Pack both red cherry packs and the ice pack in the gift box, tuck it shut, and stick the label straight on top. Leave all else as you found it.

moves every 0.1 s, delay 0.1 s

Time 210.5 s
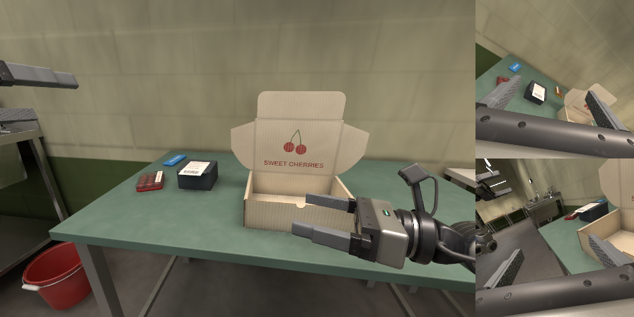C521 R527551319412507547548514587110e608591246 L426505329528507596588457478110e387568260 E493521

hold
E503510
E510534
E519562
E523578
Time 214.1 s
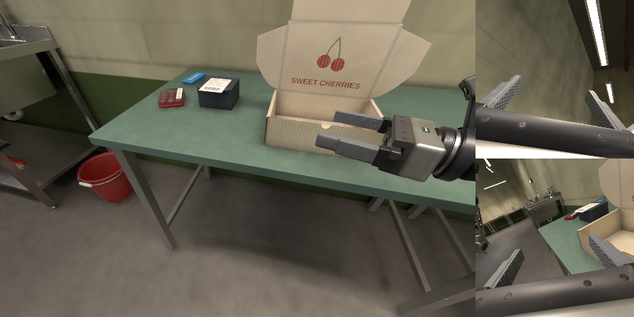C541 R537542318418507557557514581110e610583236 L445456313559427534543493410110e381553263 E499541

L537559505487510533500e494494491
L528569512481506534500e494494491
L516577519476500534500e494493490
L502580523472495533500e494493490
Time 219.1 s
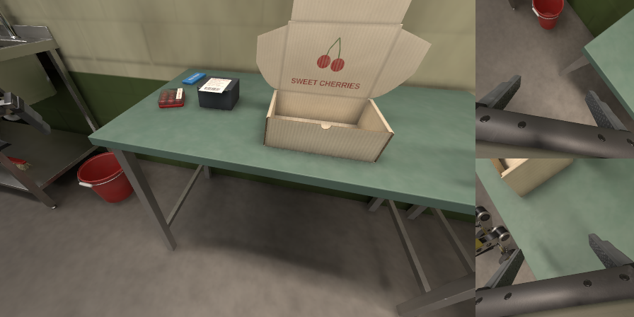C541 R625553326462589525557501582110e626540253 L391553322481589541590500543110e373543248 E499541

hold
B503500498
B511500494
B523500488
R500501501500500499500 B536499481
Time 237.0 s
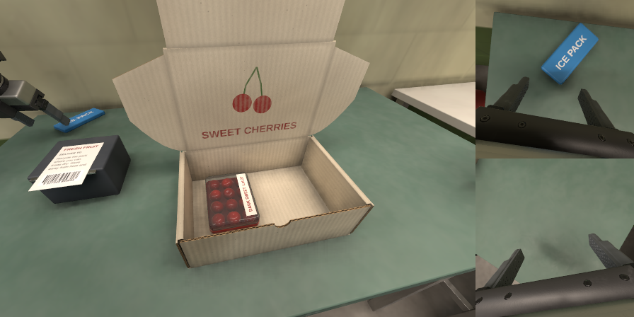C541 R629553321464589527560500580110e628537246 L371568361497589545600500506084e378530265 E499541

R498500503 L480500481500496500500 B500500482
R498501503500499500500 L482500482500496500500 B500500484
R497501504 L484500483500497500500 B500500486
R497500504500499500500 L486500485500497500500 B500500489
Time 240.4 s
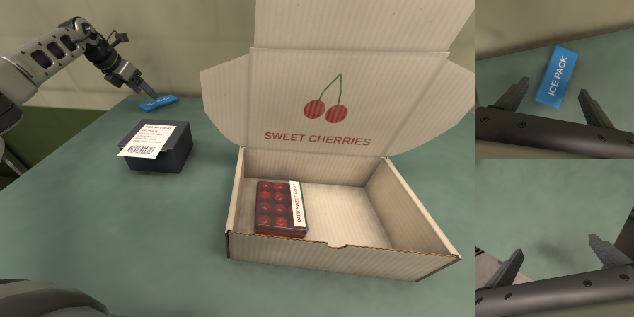C541 R654553269476589538585500553110e626540201 L423566406532584544582499443084e404531311 E522541

L510504511503511498500
hold
hold
L499500500
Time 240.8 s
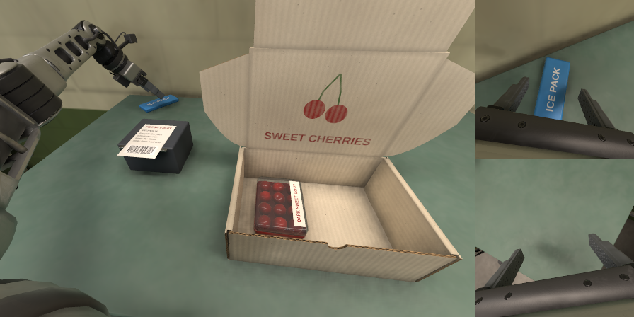C541 R654553269476589538585500553110e626540201 L428567411541581542572499430084e416530318 E522541

L500502501
L502509502
L505517503
L505519503
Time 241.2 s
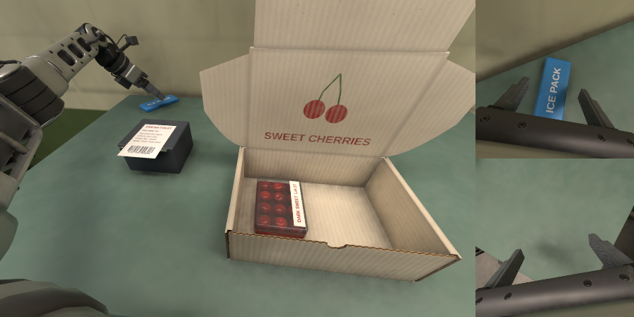C541 R654553269476589538585500553110e626540201 L429569412541581542572500431084e416531318 E522541

L504517503
L502510503
hold
L500500500
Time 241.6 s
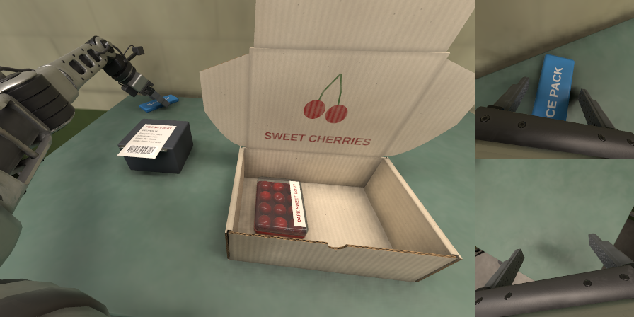C541 R654553269476589538585500553110e626540201 L430575413541581542572500431084e418534319 E522541

L499500499501500500469
L499500500
L500500500500500500500
hold
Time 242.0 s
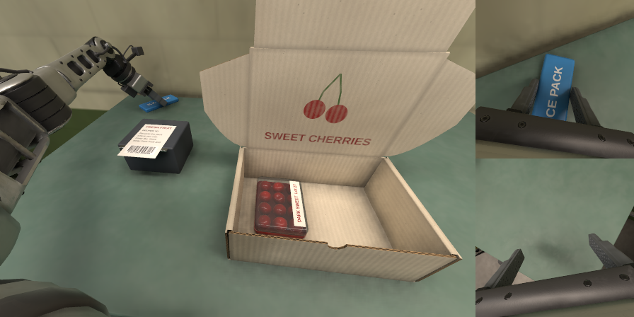C541 R654553269476589538585500553110e626540201 L430575413541581543572500431055e417534318 E522541

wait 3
L500499500
hold
L501499501
hold
L500499500
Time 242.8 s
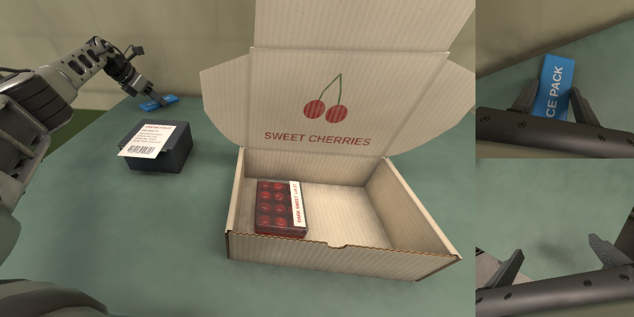C541 R654553269476589538585500553110e626540201 L430575413541581542572500431055e418534319 E522541

hold
R497499499 L500497500
R482494493501503500500 L502484499500498500500
R466489486501506500500 L506471498500495500500
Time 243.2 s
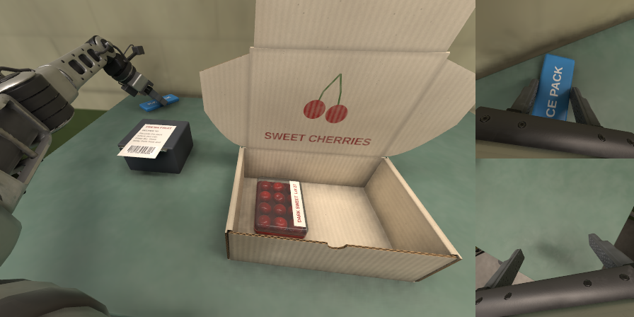C541 R653553269476589538585500553110e626540201 L430575413541581542572500431055e418534319 E522541

R459487484501506500500e485451442 L514469495500492500500
R461489486500505500500 L523476492500489500500
R463490485501505501500 L530480488500487500500
R459488482501506501500 L535479483500486500500
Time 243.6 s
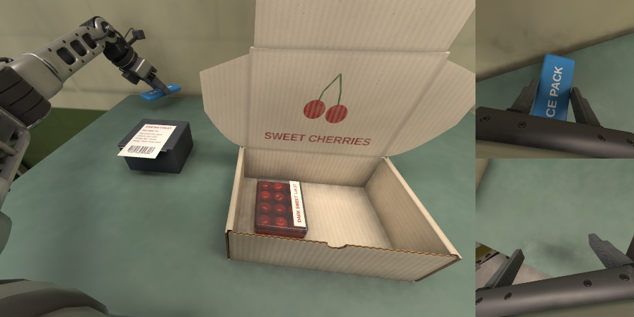C541 R640549264480589540588499547110e620523180 L435564412537581546578500437055e411530315 E522541

R456487481501507501500 L539478479500486499500
R455486480501506501500 L538478476500485499500
R455484480502506501500 L531482478500487500500
R456482481502506501500 L518490487500493500500
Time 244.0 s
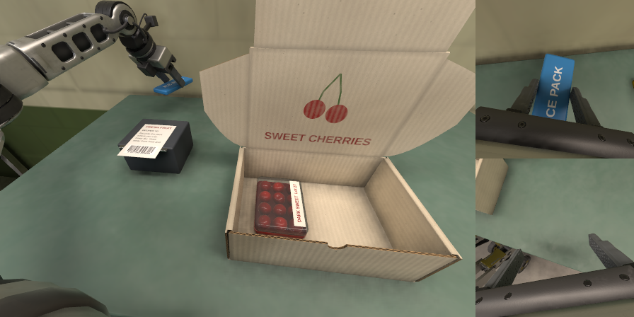C541 R620543256483589543592499538110e608511165 L451555403525581553590500457055e406527311 E522541

R456481482501507501500
R456480483500506501500
R457478483501506500500
R458477483501506500500
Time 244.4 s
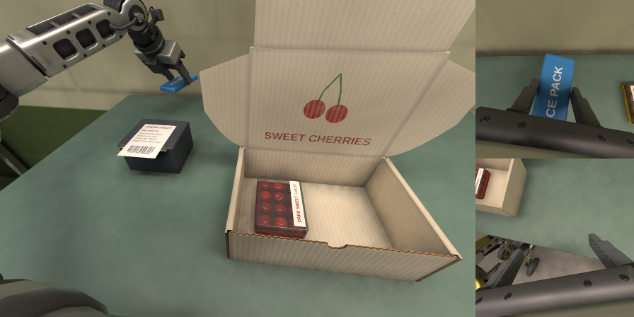C541 R604536249487588546595499530110e596507155 L455552400521581555593501463055e406526311 E522541

R458475484501506501500e486505488 L500499500
R459473485501506501500e492505493
R466476488501505501500e496502497
R481486493e499500499
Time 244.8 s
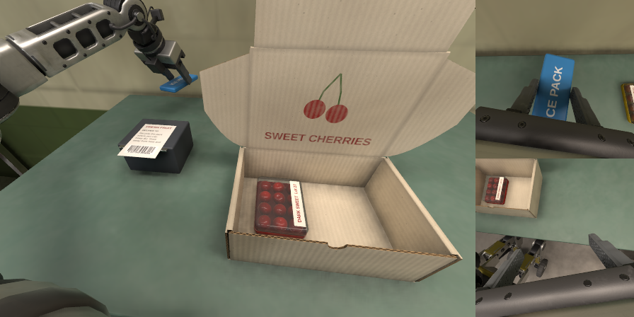C541 R586526242491587548598499521110e588507149 L456552400522581555593500463055e406526311 E522541

R494495498 L500500500
hold
hold
hold
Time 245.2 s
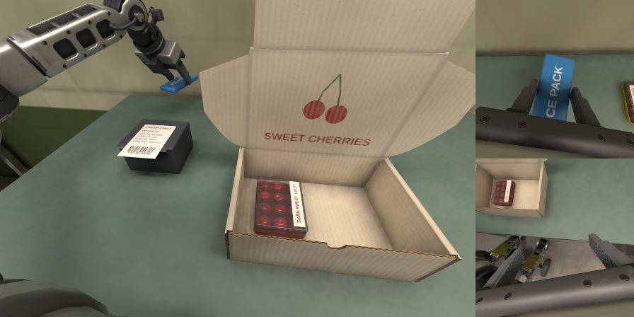C541 R579522240492587549598499518110e588507149 L456552400522581555593500463055e406526311 E522541

hold
R501499499
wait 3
B500500501
B500500505
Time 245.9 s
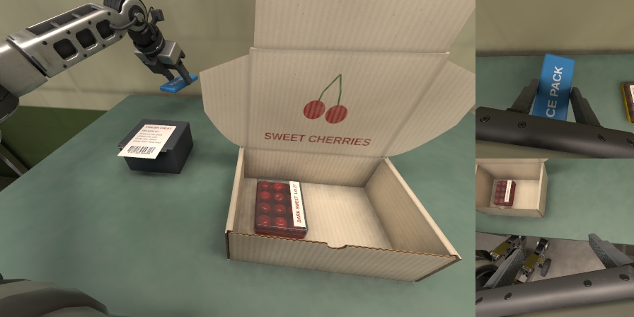C541 R579521239492587549598499518110e588508149 L456552400522581555593500463055e406527311 E522541

B499500512
B498500521
B497500529
L499500500 B497500536
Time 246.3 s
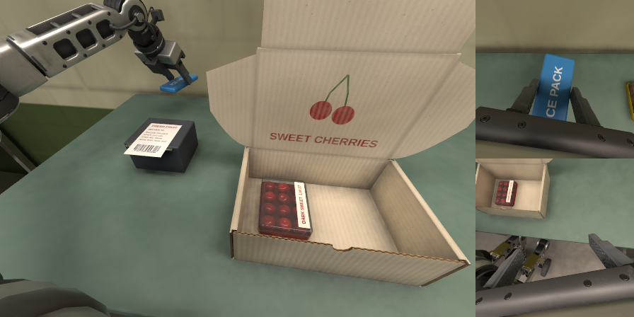C541 R579521239492587549598499518110e588508150 L456552400522581555593500463055e405527310 E522541

R500500501 L499500500 B497500542
B496500548
L499500499 B496500555
L499499499500499500500 B495499561
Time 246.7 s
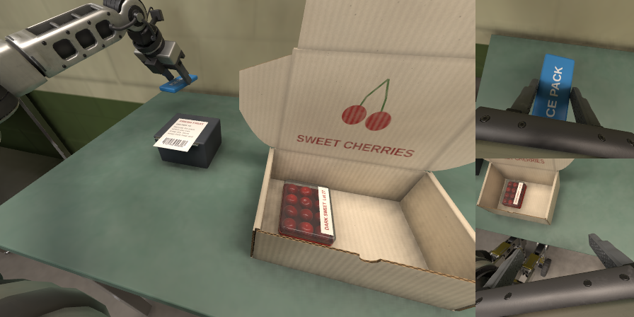C541 R579521240492587549598499518110e588507149 L455552400522581555593500463055e406527311 E522541

B495499566
R500500500 L500499500 B494500570
B494500575
L499500500 B493500578
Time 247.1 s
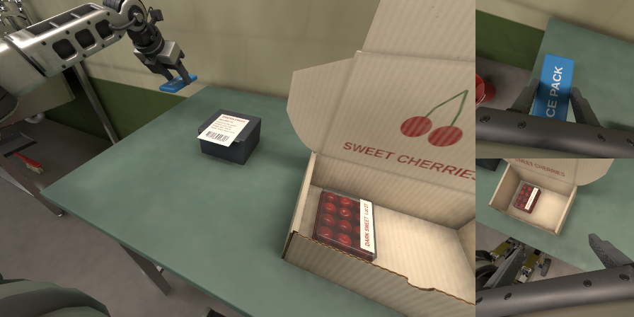C541 R579522240492587549598499518110e588507149 L455552400521581555593501463055e405527311 E522541

B493499581
B493499583
B494499585
B494500585
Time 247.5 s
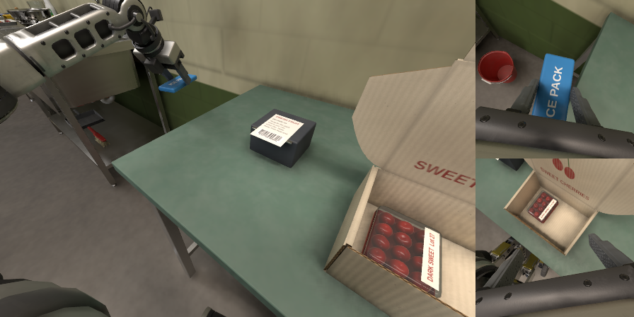C541 R579521240492587549598499518110e588507149 L455552400521581555593500463055e405527311 E522541

B493500585
B493500585
B493499584
B493499582
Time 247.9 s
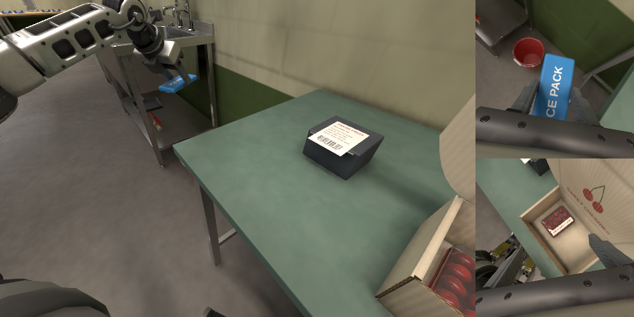C541 R579521240492587549598499518110e588507149 L455552400521581555593500463055e405527311 E522541

B493499579
B494500575
B495500571
B495500567
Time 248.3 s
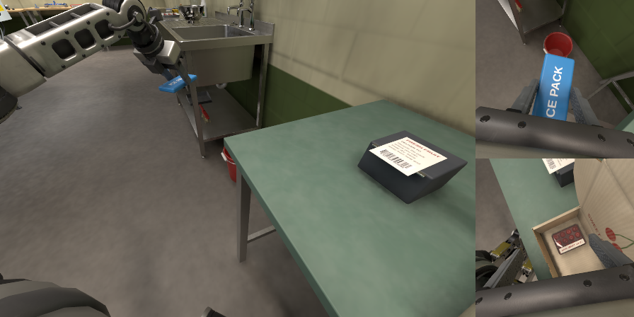C541 R579521240492587549598499518110e588507149 L455552400521581555593500463055e405527311 E522541

B495499562
B495500557
L501500500 B496500551
B497500544
